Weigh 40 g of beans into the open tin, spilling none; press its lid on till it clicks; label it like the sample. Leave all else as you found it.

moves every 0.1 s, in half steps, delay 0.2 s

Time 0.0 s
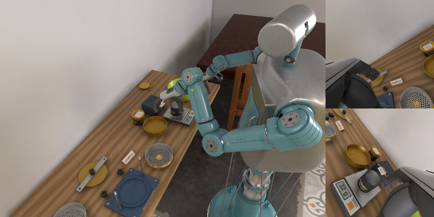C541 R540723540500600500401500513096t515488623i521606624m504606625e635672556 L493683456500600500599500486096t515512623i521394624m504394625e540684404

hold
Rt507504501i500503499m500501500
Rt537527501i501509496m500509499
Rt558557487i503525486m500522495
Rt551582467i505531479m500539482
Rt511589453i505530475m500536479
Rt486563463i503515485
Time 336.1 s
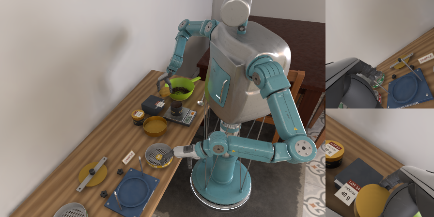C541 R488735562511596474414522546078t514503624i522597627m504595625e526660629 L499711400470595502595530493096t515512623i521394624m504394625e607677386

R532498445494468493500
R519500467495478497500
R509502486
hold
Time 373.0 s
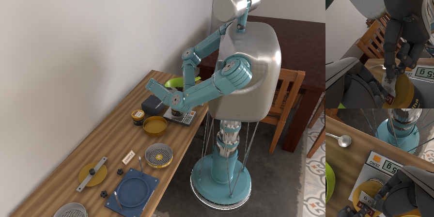C541 R507740536444546569543587476000t516545623i516556624m507545563e530682574 L500744544513599508416515447000t521456580i518453624m506456575e509687472

L500502500
L500506500
L500508500
L500510500i499499500
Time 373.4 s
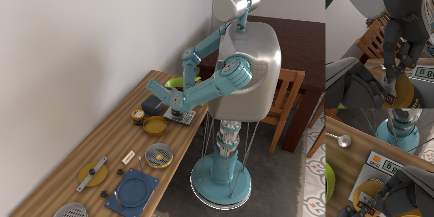C541 R507740536444546568542587476000t516545623i516557624m507545563e530682574 L500744544513599508416515447000t521456580i518453624m506456575e509687473

hold
L498508499
hold
Li499497501
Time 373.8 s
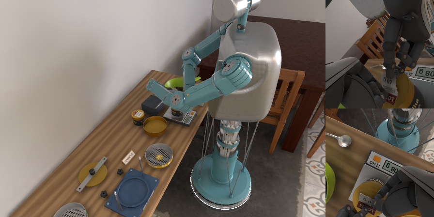C541 R507740536444546569542587476000t516545623i516556624m507545563e530682574 L501744544513599508416515448000t521456580i518454624m506456575e509687473

hold
Li499496501
hold
Rt500496500i500500501
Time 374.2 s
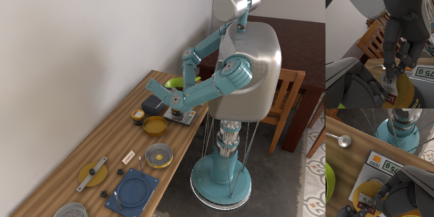C541 R507740536444546569542587476000t516545623i516556624m507545563e530682574 L500744544513599508416515448000t521456580i517454624m506456575e509687473

Rt502497500i500500501 Li499496501
Ri500500499
Rt501495500i500500499
Rt499495501
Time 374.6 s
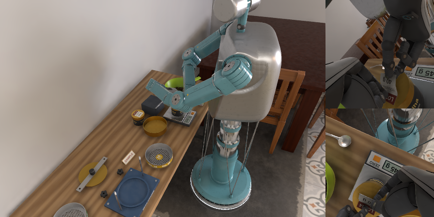C541 R507740536444546569542587476000t517542623i516556625m507545563e530682574 L500744544513599508416515448000t521456580i518454624m506456575e509687473

Rt498494501
Rt498493501
Rt498494501
Rt498494501 Li499495501
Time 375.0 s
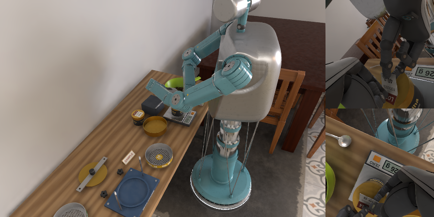C541 R507740536444546569542587476000t516536624i516557624m507545563e530682574 L500744544513599508416515448000t521456580i518454624m506456575e509687473

Rt498494500
hold
hold
Rt500499500 Li499495501
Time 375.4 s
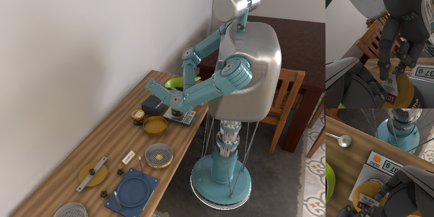C541 R507740536444546569542587476007t514529624i516557624m507545563e530682574 L500744544513599508416515448000t521456580i518454624m506456575e509687473

Li499494501
R501500498e505508497
R505500495e511514495
R508500492e513516493 Li499494501
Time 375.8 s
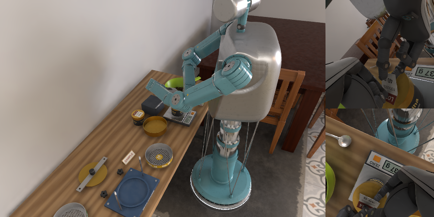C541 R508740536444546569543587476009t514528624i516557624m507545563e530683574 L500744544513599508416515448000t521456580i517454624m506456575e509687473

R510500489e512514491 Li499493501
R511498487e512514489
R513498485e512514489
R513498485e512516489 Li498493501
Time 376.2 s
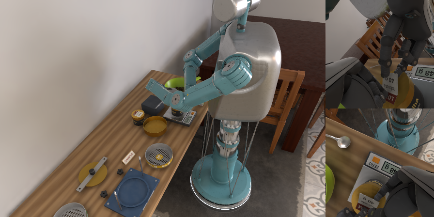C541 R509740534444546569542587476010t514528624i516559625m507545563e533686573 L500744544513599508416515448000t521456580i517453624m506456575e509686473

R515498484e511514487 Li498493501
R517496484 Li498492501
R520488479t500499500 Li498492501
R524474473e496494476 L500508500i498491502
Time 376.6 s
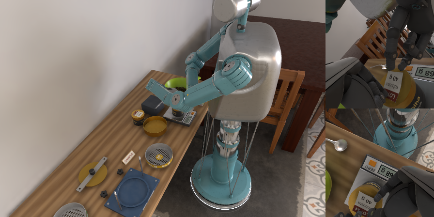C541 R512740531444546569542587476009t514528624i516557624m507545563e535689570 L500744544513599508416515448000t521456580i517452624m506456575e509686473

R524468473e486482475 Li498490502
R518470479e478474479 Li498490502
R511480487e482478484 Li498489502
R505492495 Li498489502
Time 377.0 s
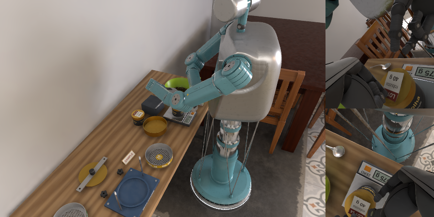C541 R517734525443546568542587476009t514527624i516557624m507545563e532686565 L500744544513599508416515448000t521456580i517452625m506456575e509686473

R500498500500500500500
Li498489502
Li498489502
hold
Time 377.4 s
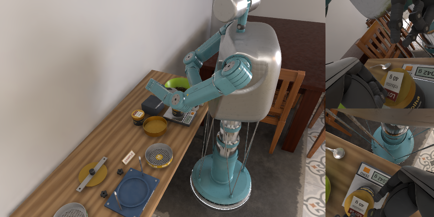C541 R517733525443546568542588477009t514527624i516557624m507545563e531684565 L500744544513599508416515448000t521456580i517451625m506456575e509686473

Li498489502
hold
Li498489502
Li498489502
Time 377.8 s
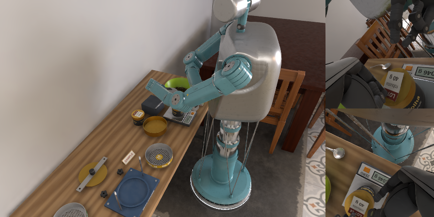C541 R517733525443546569542588477009t514527624i516557624m507545563e531684565 L500744544513599508416515448000t521456580i517450625m506456575e509686473

Li498489502
Li498489502
Rt501500500i499510501m500499508 L502506500i498489502
R498492500t501495500i499515501e491488498 L502496500i498489502
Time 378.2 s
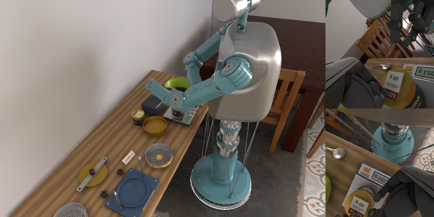C541 R517733525443546569542588477009t514527624i516557624m507545563e531684565 L500744544513599508416515448000t521456580i517450625m506456575e509686473

R498478500t501489500i499519501e483476498 L504486499
R500460500t500484500i499518500e473460498 L516486488i500499500
R500448500t500482500i499518500m500500504e467448498 L527496477i501506499
R500442500t500482500i500518500e466442496 L524512482i501507498
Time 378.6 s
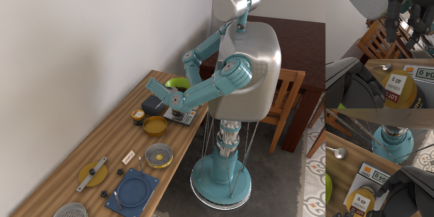C541 R517730525443546568542587477024t515520624i515574625m507544571e529682565 L501742544513599508416515447000t521456580i516444627m506456575e508687472

R500442500t500482500i500518500e470442495 L509522494
R500456500t501482498i501515499e478456495 L500518500
R498472500i501511498e487472497 L498508499
R498486500e495486497 L498496499
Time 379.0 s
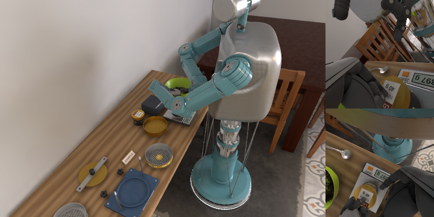C541 R517717525443546568542588476062t515495624i515600625m507544574e522668564 L505744541513599508416515447000t521456580i517452624m506456575e510690467

Rt500497500i500503499 L500486498
L511486495
L520496489
L515512492
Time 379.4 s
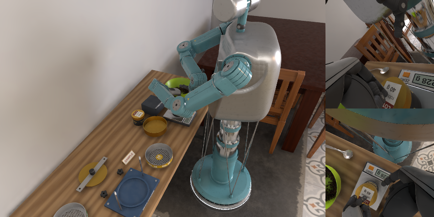C541 R517715525443546568542587476072t515488623i516605624m507544574e521666564 L505742540513599508416515447000t521456580i517452625m506456575e510690465

L506522499
L500518500500500500500
L500508498
L498496499
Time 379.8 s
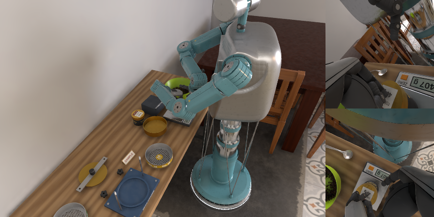C541 R517715525443546568542588477072t515488623i515605624m507544574e521666564 L508744539513599508416515448000t521456580i517453624m506456575e511691464

L500486498
L509486496
L517496492
L513512495
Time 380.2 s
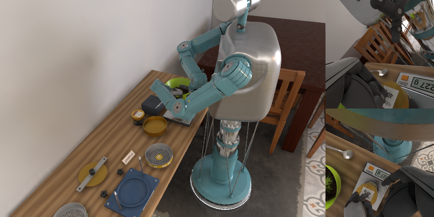C541 R517715525443546568542587477072t515488623i515605624m507544574e521666564 L508742539512599508416515447000t521456580i517452624m506456575e511691463

L506520499
L502516500
L500510500
hold
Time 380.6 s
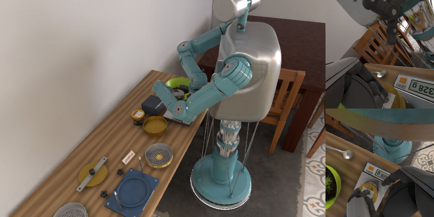C541 R517715525443546568542588477072t515488623i515605624m507544574e521666564 L510744538513599508416515447000t521456580i517453624m506456575e512692462

hold
hold
hold
hold
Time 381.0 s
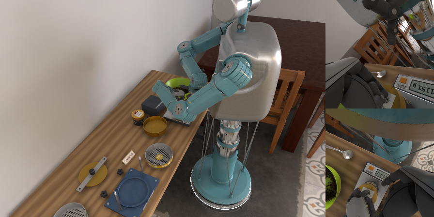C541 R517715525443546568542588477072t515488623i515605624m507544574e521666564 L510744538513599508416515447000t521456580i517454624m506456575e512692462

hold
hold
hold
L498496499
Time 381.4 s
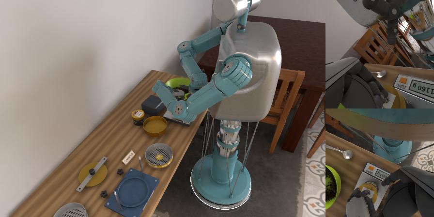C541 R517715525443546568542588477072t515488623i515605624m507544574e521666564 L510744538513599508416515447000t521456580i517454624m506456575e512692462

L499480496
L505456488
L511442477
L517438459
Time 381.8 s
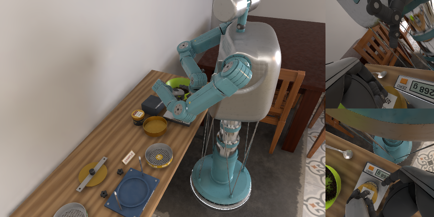C541 R517715525443546568542587477072t515488623i515605624m507544574e521666564 L510740537512599508416515447000t521456580i517452624m506456575e511692460

L524442447
L528444438
L530446437
Rt499507502 L531444439
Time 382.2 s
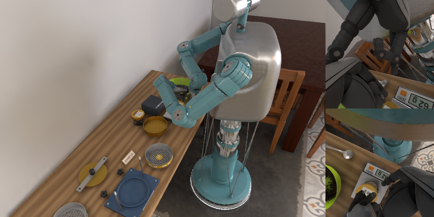C541 R517714524443545569542588477078t516482621i515605624m507544574e521666564 L515727526512599507416514447000t521456580i517452624m506456575e510691447

Rt498513505 L530444443
Rt495515505 L527444457i500502500
R499502502500500502500t493517506 L497500503502500501500i501505498
Rt492520506m499499503 Li500502499
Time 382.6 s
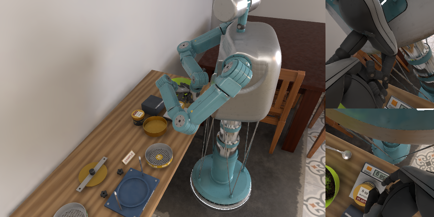C541 R518713522443547568543587476083t520477619i515605624m507545572e521665562 L518723518515599503418514445000t521456580i517450625m506456575e511691440

Rt491518505 Li500503499
Rt490517504m499498501 Li500499500
Rt490517504 L498494500
Rt489518504m500497500
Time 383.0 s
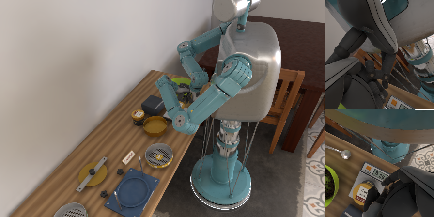C541 R518712522442547567542587475076t519484622i515605624m506545575e521665562 L518724518515599503418514444000t521456580i517452625m506456575e511691440

Rt489518504
Rt488519504m501497500 Li500499500
Rt488520504
Rt487521504m501497499
Rt487522504 Li500498501
Rt487522504m500497498
Rt487522504m500496498
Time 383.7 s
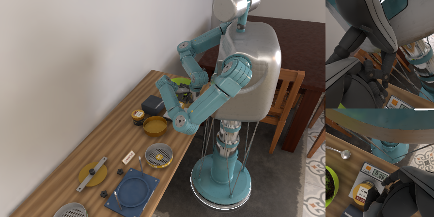C541 R518712522443547567542587475076t518484622i515605624m507544576e521665562 L518724518515599504419515444000t521456580i517452625m506456575e511691440

Rt487522503 L500492500i500501500
Rt487522503m500496497 Li500503499
Rt487521503
Rt487519503m500497497
Rt487518503m500497497
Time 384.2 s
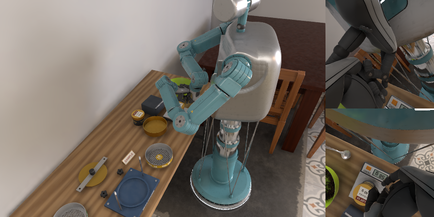C541 R518712522443547567542587475073t515486622i515605624m506543575e521665562 L518724518516599504419515444000t521456580i517450625m506456575e511691440

Rt487518503m500497497 Li500503499
hold
Rt487520503 Li500504499
Rm500497497
Rt488520503m500497497 Li501505498
Rm500497497 Li501505498
hold
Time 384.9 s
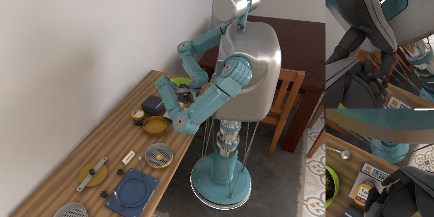C541 R518712522443547567542587475074t515485622i515605624m506543574e521665562 L518724518516599504419516444000t521456580i517451625m506456575e511691440

Rt487517502
Rt488516502
hold
Rt489514502
Rt489513502m501498499
Rt489512501
Rt489511501 Li499500500
Rt489509500
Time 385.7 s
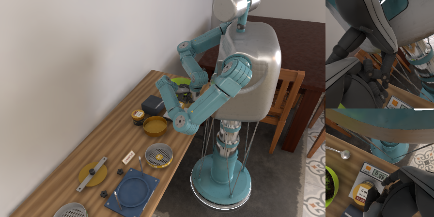C541 R518712522443547567542587474072t517488623i515605624m507543573e521665562 L518724518516599504419515444000t521456580i518454624m506456575e511691440

Rt489506500m500498499 Li500499500
hold
Rt494505500m500498500
Rt496506501 Li500499500
Rt499507501m500499501
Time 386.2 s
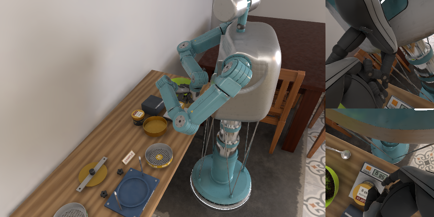C541 R518712522443547567542587475073t516486622i515605624m506543573e521665562 L518724518515599504418515444000t521456580i517453624m506456575e511691440

Rt497508501
Li499498501
hold
Rt495507502m500500502 Li499497501
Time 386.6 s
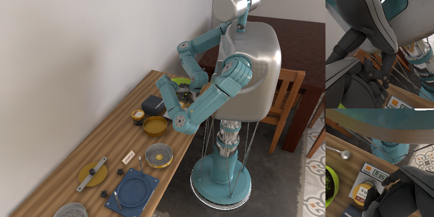C541 R518713522443547567542587475074t517485620i515605624m506542573e521665562 L518724518514599504418514444000t521456580i518454624m506456575e511691440

hold
hold
Rm499500502 Li500501499
Rt499509502 Li500502499
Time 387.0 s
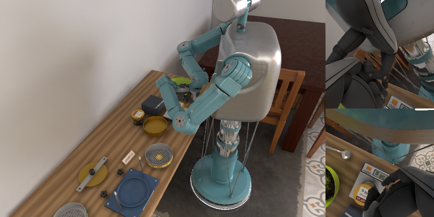C541 R518713522443547567542587476076t516483620i515605624m506543574e521665562 L518724518514599504418514445000t521456580i517449625m506456575e511691440

Rt497510502 Li500503499
Rt497509502m500500502 Li500500499
Rt495508502
Rt500506502
Rt496507502 L494498501
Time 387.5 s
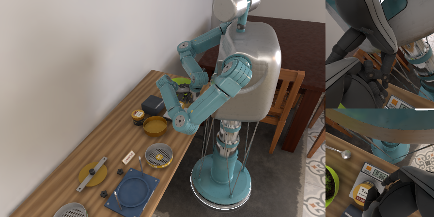C541 R518712522443547567542587475075t517485620i515605624m506543574e521665562 L518724518514599504418513445000t521456580i517453624m506456575e511691440

L492502502i499498500
Rm501500502 L488504503
Rt498508502 L486506503
Rt497507502m501500501 L486506501i499497500
Rt496507501 L486506501
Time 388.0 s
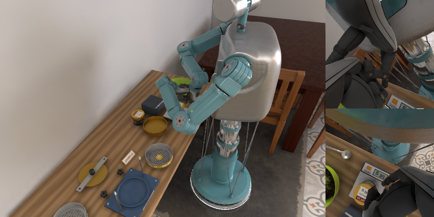C541 R517713522443547567542587476074t516485621i515605624m506543575e521665562 L517724519513599504418513445000t521456580i517453624m506456575e511691440

Rt497505501m500500499 L486508503
Rt500504501 L488508503i499496501
Rt503502501 L491508504i499496501
R500500500t499502500m500500499 L493508504i500498501
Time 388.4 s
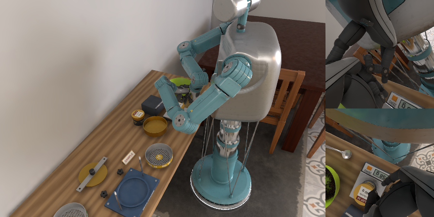C541 R518713523442546568542587476069t513491622i515605624m507544576e521666562 L515726519513599504418514445000t521456580i517453624m506456575e511691442

Rt499498501 L493510504
Rt501496501 L493510504i500499500
Rt501495500
Rt499498500
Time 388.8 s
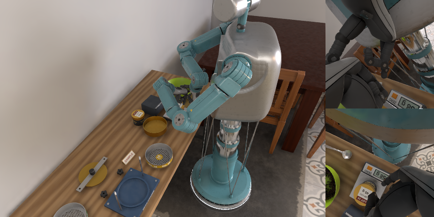C541 R518713523442546567542587476067t514493623i515605624m507544575e521666562 L513728520514599505418514445000t521456580i517452625m506456575e511691442

Rt500499500 Li500501500
Li500502500
Li500501500
Rt501500500 Li500499500
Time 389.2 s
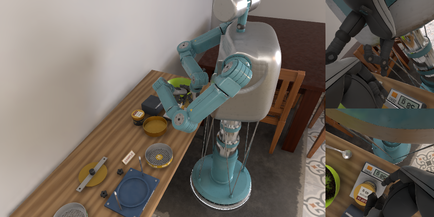C541 R518713523442546567542587476072t514488623i515605624m507544574e521665562 L513728520514599505418514445000t521456580i517452624m506456575e510691443

hold
hold
Li500498501
Li500498501
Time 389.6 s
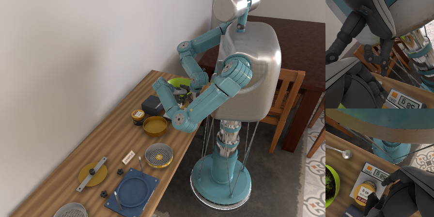C541 R518713523442546567542587476072t515488623i515605624m507544574e521665562 L513728520514599505418514445000t521456580i518455624m506456575e511691443

hold
L490502500i499499500
L478502501
L461502499
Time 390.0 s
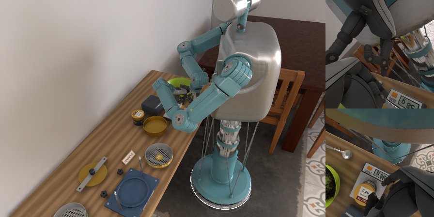C541 R518713523442546567542588476072t515488623i515605624m507544574e521665562 L512729520514599505418514445000t521456580i518453624m506456575e510691443

L447502492
L440496482
L439486469i500501500
L445480458
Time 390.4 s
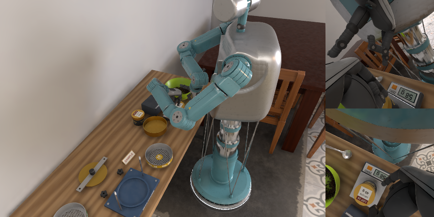C541 R518713523442546567542587476072t515488623i515605624m507544574e521665562 L502729519514599505418514445000t521456580i517453624m506456575e507688445

L451476450i500499500
L462476443i500499500
L468476438
L478476435i500498501
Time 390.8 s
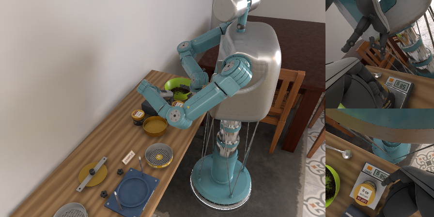C541 R518713523442546567542587476072t515488623i515605624m507544574e521665562 L491724508514599505418514445000t521456580i518454624m506456575e504683440

L484478436i500498501
L490484449
L494488466
L496494484
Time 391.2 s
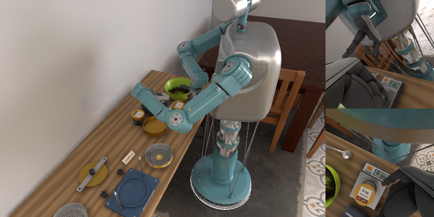C541 R518713523442546567542588476072t515488623i515605624m507544574e521665562 L487719495514599505418514445000t521456580i518453624m506456575e505680431

L499498494
hold
hold
hold
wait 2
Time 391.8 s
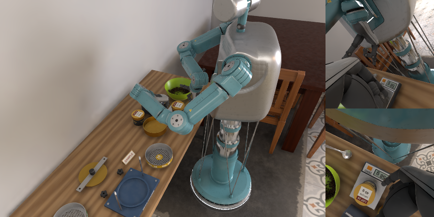C541 R518713523442546567542587476072t515488623i515605624m507544574e521665562 L487718493514599505418514445000t521456580i518453624m506456575e505680430

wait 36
Lt500499502i499497501
Lt500499513i498484504m500500509
Lt497514535i500464504m499488532
Lt495542542i502454501m498459547
Lt495553528i503458496m499446538
Lt497543509i504473495m499454518
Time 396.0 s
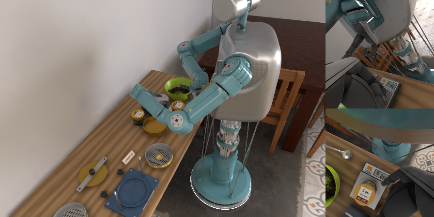C541 R518713523442546567542587476072t515488623i515605624m507544574e521665562 L487718493514599505418514445004t519460605i516430629m505453597e505680430

Li503486497m500473504
Lt500508499m500486500
Lt500504499
hold
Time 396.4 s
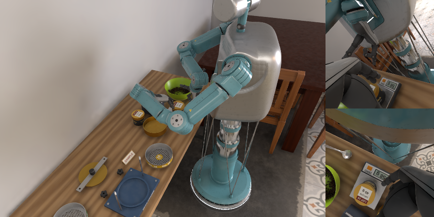C541 R518713523442546567542587476072t515488623i515605624m507544574e521665562 L487718493514599505418514445096t515510624i521397625m504398626e505680430

Lt500501500i500499500
hold
hold
hold
